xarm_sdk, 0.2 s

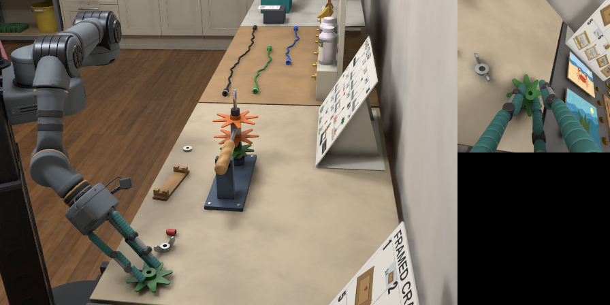R 186 -556 38, 51 -53 -68, 46 -49 74, 36. Base. Camera 43 -1511 792, 29 84 -46, 94 -35 -4
arm.set_servo_cartesian([186.1, -556.3, 38.4, 132.6, -0.3, 43.6])
arm.set_gripper_position(236)
base.move(0.0, 0.0, 0.0)

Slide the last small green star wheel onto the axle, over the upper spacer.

arm.set_servo_cartesian([185.9, -556.4, 38.3, 132.4, -0.2, 43.5])
arm.set_gripper_position(206)
